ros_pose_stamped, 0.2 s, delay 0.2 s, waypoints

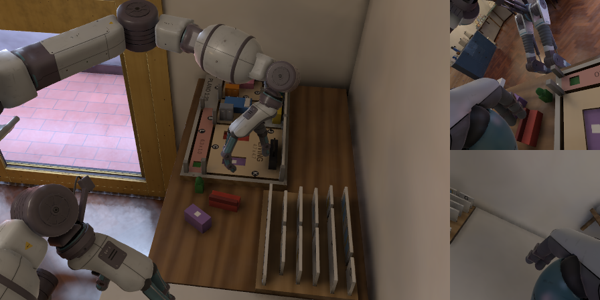R 651 -74 250, 0 -1 -100, 100 -5 0, 119, tips 21 -14 152, 30 130 154, 6 130 155. L 704 488 103, 17 -16 -97, 70 72 0, 95, tips 21 -1 154, 30 -118 155, 6 -116 155. Base. Camera 947 -425 1042, -23 68 -70, 95 33 0
right_pose: {position: {x: 0.6512, y: -0.0740, z: 0.2498}, orientation: {x: 0.725, y: 0.688, z: -0.001, w: 0.004}}
right_gripper: {position: 0.1190}
right_thumb: {thumb_x: 0.0213, thumb_y: -0.0135, thumb_z: 0.1519}
right_index: {index_x: 0.0299, index_y: 0.1296, index_z: 0.1536}
right_middle: {middle_x: 0.0057, middle_y: 0.1303, middle_z: 0.1545}
left_pose: {position: {x: 0.7039, y: 0.4877, z: 0.1033}, orientation: {x: 0.373, y: 0.920, z: -0.043, w: 0.109}}
left_gripper: {position: 0.0952}
left_thumb: {thumb_x: 0.0211, thumb_y: -0.0015, thumb_z: 0.1539}
left_index: {index_x: 0.0297, index_y: -0.1181, index_z: 0.1554}
left_middle: {middle_x: 0.0056, middle_y: -0.1160, middle_z: 0.1547}
base: {forward: 0.0000, left: 0.0000, turn_left: 0.000}

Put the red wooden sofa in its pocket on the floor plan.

right_pose: {position: {x: 0.6514, y: -0.0739, z: 0.2502}, orientation: {x: 0.724, y: 0.690, z: -0.002, w: 0.004}}
left_pose: {position: {x: 0.6892, y: 0.4502, z: 0.0928}, orientation: {x: 0.512, y: 0.856, z: -0.036, w: 0.059}}
left_gripper: {position: 0.0986}
left_thumb: {thumb_x: 0.0214, thumb_y: 0.0013, thumb_z: 0.1534}
left_index: {index_x: 0.0296, index_y: -0.1173, index_z: 0.1549}
left_middle: {middle_x: 0.0056, middle_y: -0.1166, middle_z: 0.1547}
base: {forward: -0.0001, left: 0.0005, turn_left: 0.000}
